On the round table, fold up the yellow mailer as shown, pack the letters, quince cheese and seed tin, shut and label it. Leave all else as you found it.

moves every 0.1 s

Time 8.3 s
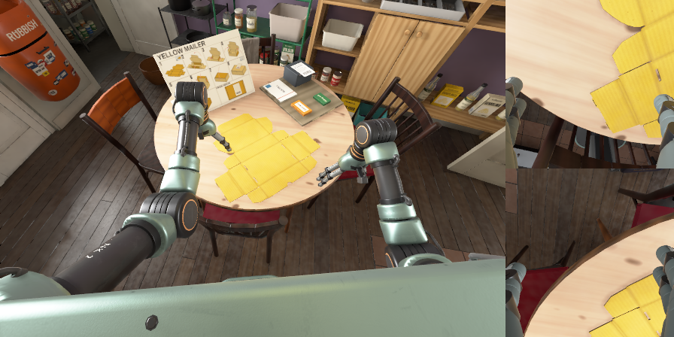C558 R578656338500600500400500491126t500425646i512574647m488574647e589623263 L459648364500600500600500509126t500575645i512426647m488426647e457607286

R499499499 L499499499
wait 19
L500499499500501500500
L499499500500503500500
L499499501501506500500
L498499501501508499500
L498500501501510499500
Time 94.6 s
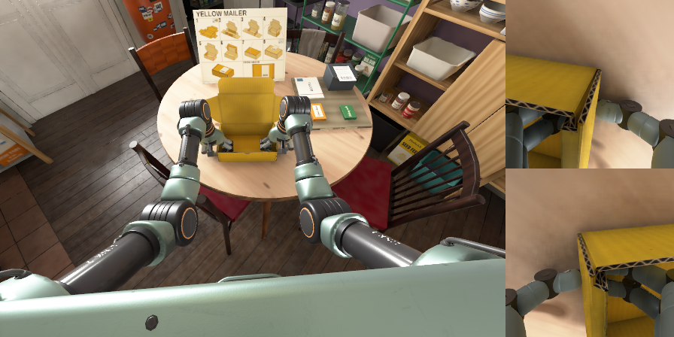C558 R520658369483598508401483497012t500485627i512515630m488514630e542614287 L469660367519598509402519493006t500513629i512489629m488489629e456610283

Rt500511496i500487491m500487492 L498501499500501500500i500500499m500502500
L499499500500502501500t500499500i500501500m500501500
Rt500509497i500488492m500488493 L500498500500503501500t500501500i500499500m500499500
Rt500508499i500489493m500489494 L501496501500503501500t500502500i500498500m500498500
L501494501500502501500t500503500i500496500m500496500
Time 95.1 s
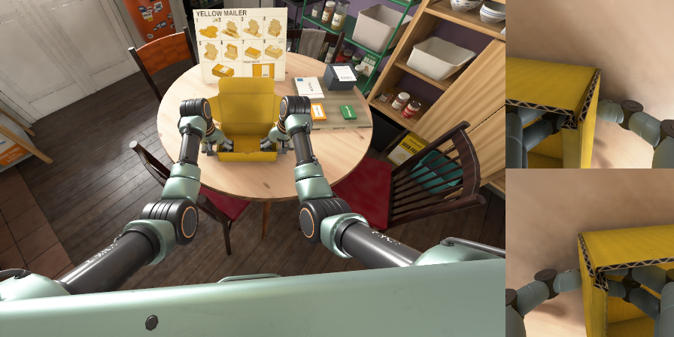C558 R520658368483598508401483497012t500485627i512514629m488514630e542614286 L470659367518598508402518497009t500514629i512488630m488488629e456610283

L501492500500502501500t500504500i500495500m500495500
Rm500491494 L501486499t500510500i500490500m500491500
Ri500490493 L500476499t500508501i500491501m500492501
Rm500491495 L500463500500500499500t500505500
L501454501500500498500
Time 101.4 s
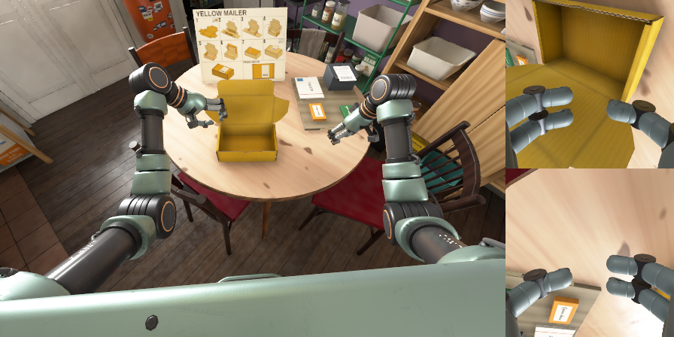C558 R579635367487597519410497455030t500476630i512523630m488522630e591611284 L468621373553580529417556496029t500524629i512477630m488478630e442610285

R563494493496489492500 L456495486503500512500
R563494493496489492500 L456494486503500512500
R563494494496489492500 L455494485504501512500
R563493494497489492500 L456494486504500512500
R562494493497488492500 L457495486504500512500
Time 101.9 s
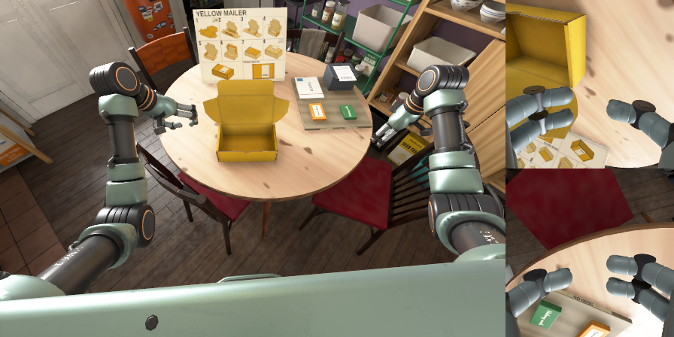C558 R613632365498599511422505438030t500476630i512523630m488522630e607600283 L445619366534587534407537499029t500524629i512477630m488478630e430613280

R561494492498487492500 L459496487504500511500
R554495492498488493500 L467496489503500509500
R547495492499490494500 L475497492502500507500
R527497495499494496500 L486498495501500504500
hold
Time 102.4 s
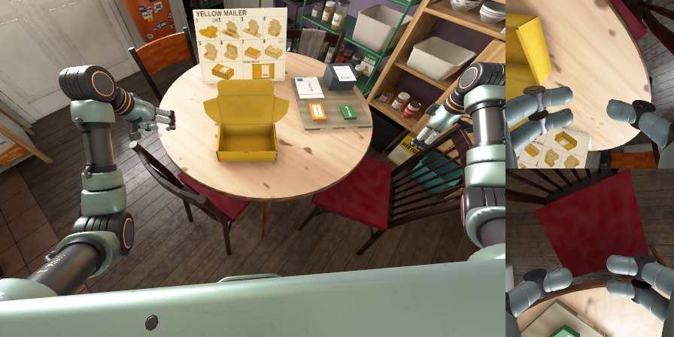C558 R639630362506600508435510424030t500476630i512523630m488522630e615592283 L430617361521590538403523501029t500524629i512477630m488478630e420614276

R499499499
hold
hold
hold
L499499498
R499498499 L498499497
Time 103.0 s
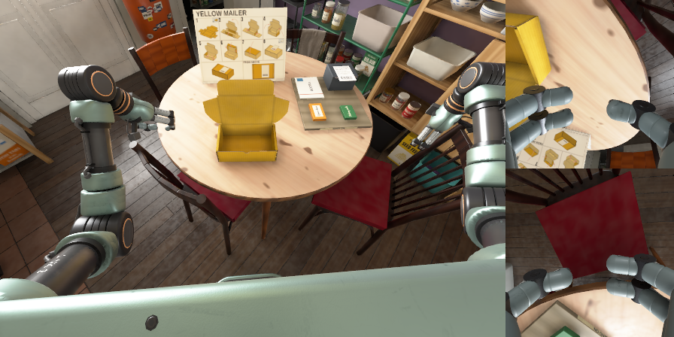C558 R639631362507599508435510424030t500476630i512523630m488522630e615592283 L430617361521590538403523500029t500524629i512477630m488478630e420614276

hold
hold
hold
Rt500499500i500501501m500501501
Rt500488507i500512508m500512508
Rt500462511i500539513m500539513
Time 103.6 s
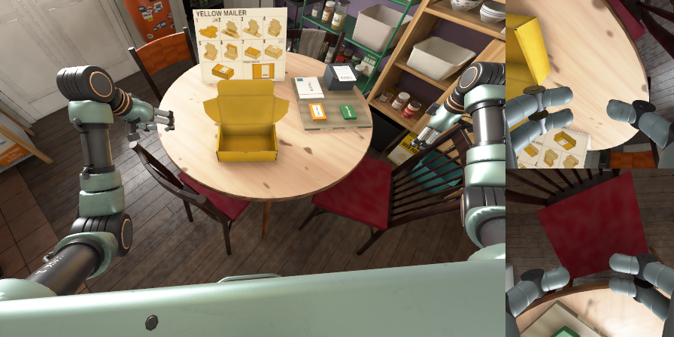C558 R639630362507599508435510424044t500469634i512530636m488530636e615592283 L429617361521590538403523500029t500524629i512477630m488478630e420614275

Rt500439502i500564503m500565503
Rt500438489i500560492m500561492
Ri500543485m500543485
Rt500480489i500520489m500520489
Ri500508494
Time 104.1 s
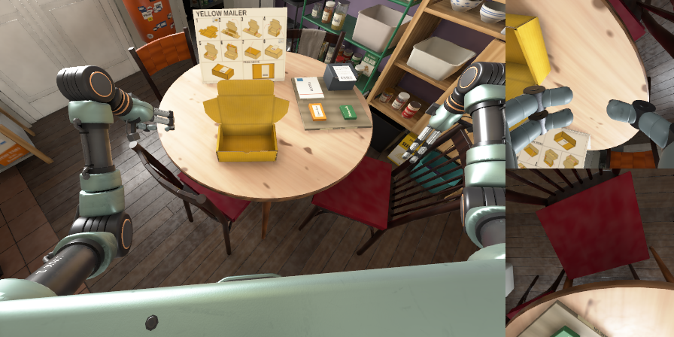C558 R639630362507599508435510424126t500400627i512601630m488601630e615592283 L429617361521590538403523500029t500524629i512477630m488478630e420614275

L499499499
B500499501
B501495507
B502487517
B504477530
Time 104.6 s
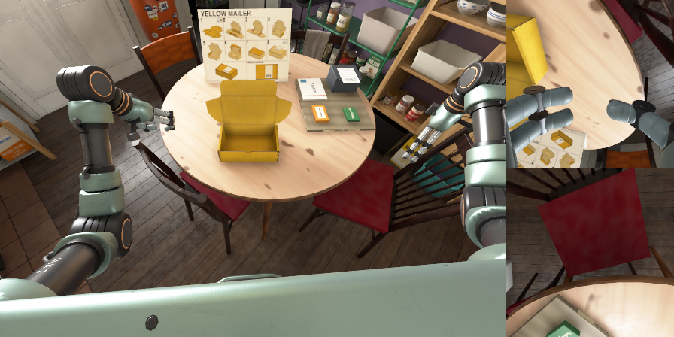C558 R639630362507599508435510424126t500398626i512602629m488602629e616592282 L430617361521590538403523500029t500524629i512477630m488478630e421614277

B505468541
B507460551
B509453560
B511447569
B512443574
